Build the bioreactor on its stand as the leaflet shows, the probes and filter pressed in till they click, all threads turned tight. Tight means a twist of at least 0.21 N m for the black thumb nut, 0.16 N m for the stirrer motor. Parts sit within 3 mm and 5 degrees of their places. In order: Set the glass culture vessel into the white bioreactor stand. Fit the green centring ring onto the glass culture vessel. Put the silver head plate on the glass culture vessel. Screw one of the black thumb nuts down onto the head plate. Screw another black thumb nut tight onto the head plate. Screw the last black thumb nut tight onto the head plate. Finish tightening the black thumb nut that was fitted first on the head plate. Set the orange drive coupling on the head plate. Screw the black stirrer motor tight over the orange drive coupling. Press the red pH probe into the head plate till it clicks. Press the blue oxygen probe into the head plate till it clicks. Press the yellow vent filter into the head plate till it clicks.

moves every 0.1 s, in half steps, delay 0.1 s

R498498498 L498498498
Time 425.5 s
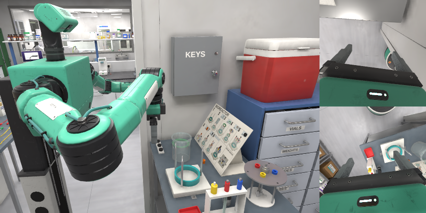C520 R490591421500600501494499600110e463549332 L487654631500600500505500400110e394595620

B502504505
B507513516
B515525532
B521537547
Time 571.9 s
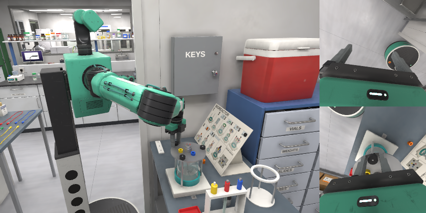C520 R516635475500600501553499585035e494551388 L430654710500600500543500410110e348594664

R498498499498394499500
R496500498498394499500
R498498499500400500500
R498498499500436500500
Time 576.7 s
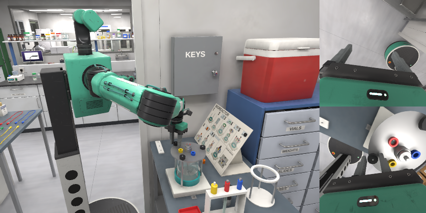C520 R516635475500600501580500440035e494551388 L430654710500600500543500410110e348593665

R498498499500392500500e504494505 Le503504499
R499498497500392500500
R499498497500394500500
R496500498500394500500
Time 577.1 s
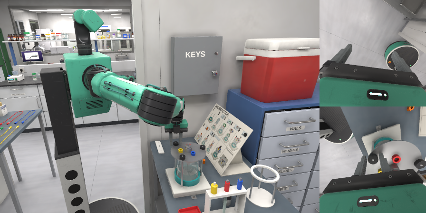C520 R516635475500600501599500513035e494551388 L430654710500600500543500410110e348594665

R498500499500392500500e505496503
R498498499500392500500
R499498497500392500500
R497500496498394499500
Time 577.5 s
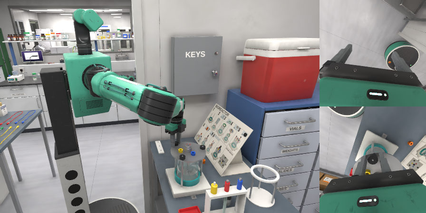C520 R516635475500600501562499579035e494550388 L430654710500600500543500410110e348593665

R499500497498394499500e506494506 Le502502501
R498498499500394500500
R498498499500400500500
R498498499500436500500
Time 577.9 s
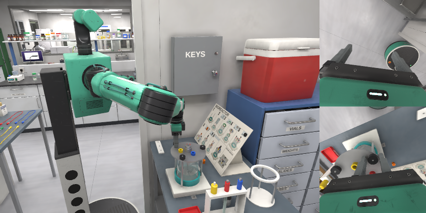C520 R516635475500600501490499599035e494550388 L430654710500600500543500410110e348594665

R498498499500474500500
hold
hold
hold
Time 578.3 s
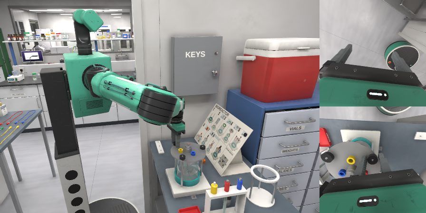C520 R516635475500600501462499592035e494550388 L430654710500600500543500410110e348593665

hold
hold
R498500499
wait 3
R498498499500546500481
R498498499500592500500
R496498500502614501500e504500500
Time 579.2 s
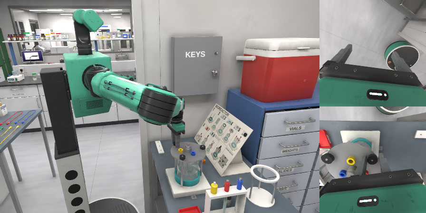C520 R516635475500600501482500598027e494550389 L430654710500600500543501410110e348594665

R496498500502616501500
R496498500500614500500
R496498498501614498500
R496498498501616498500e504498502
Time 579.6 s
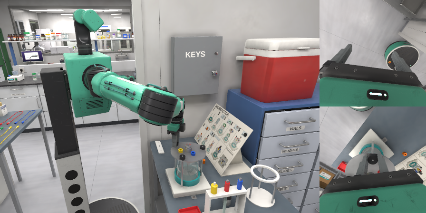C520 R516635475500600500560500580026e494551388 L430654710500600500543501410110e348593665

R496498498502614501500
R496498498503614499500
R496498498501614498500
R496498498501616498500
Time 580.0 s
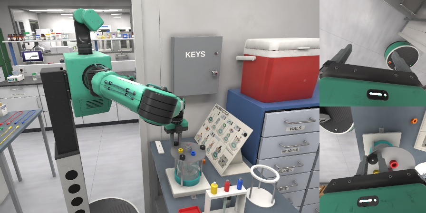C520 R516635475500600501600500510026e494551388 L430654710500600500543500410110e348593665

R496498498501616498500e504500502
R496498498501616498500
R496498500501614498500
R496498500501614498500
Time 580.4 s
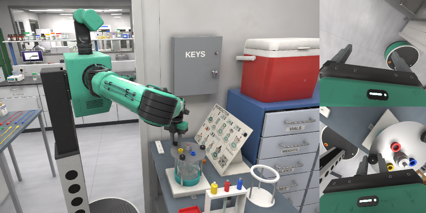C520 R516635475500600500574500433026e494552388 L430654710500600500543500410110e348593665

R494498499501614498500e504498502
R494498499500614500500 Le504510500
R494498499502616501500e504498502
R494498499502616501500
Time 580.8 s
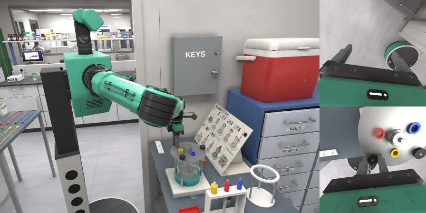C520 R516635475501600500511500401026e494552388 L430654710500600501543501410110e348594665

R496498500502614501500
R496498500502614501500
R496498500503614499500
R496498500503616499500
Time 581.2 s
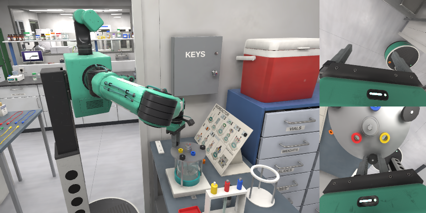C520 R516635475500600500434500425026e494552388 L430654710500600501543501410110e348594664

R496496500503608499500e502498501
R496496500502574501500
R496496500500530500510
R496496500500470500509
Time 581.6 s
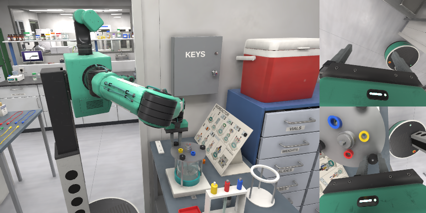C520 R516635475500600500401500489026e494552388 L430654710500600500543501410110e348594664

R497498501500422500500
R498500499502398501500
R499500497500392500500
R499498497500392500500e504496502
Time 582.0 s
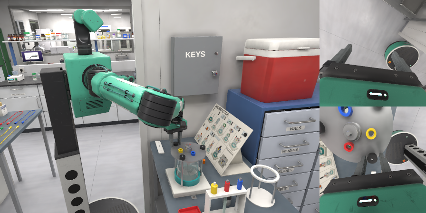C520 R516635475500600501421500439035e494552388 L430654710500600500543500410110e348594664

R498498499500392500500
R498498499500394500500
R498500499500394500500
R499500497500392500500e505496503
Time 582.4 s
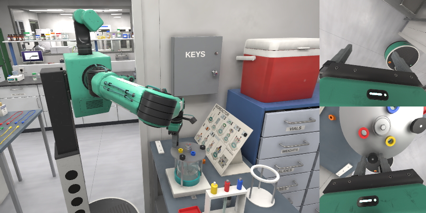C520 R516635475500600501486501401035e494552388 L430654710500600500543500410110e348594664

R499500497500392500500
R498498499500394500500
R498498499500394500500
R498498499500392500500
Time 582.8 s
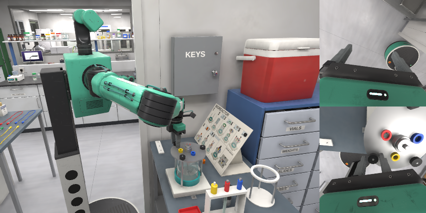C520 R516635475500600501560500420035e494552388 L430654710500600500543500410110e348594664

R499498497500394500500e505494503
R499500497500394500500
R498498499500392500500
R496500498500392500500
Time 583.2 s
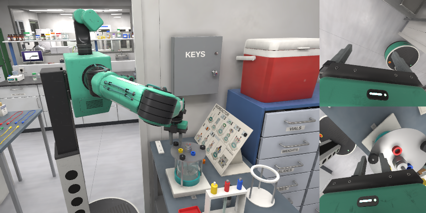C520 R516635475500600501599500484035e494551388 L430654710500600500543500410110e348594664

R498498499500394500500
R499500497500394500500e504494505 Le502502501
R499498497500394500500
R498498499500392500500
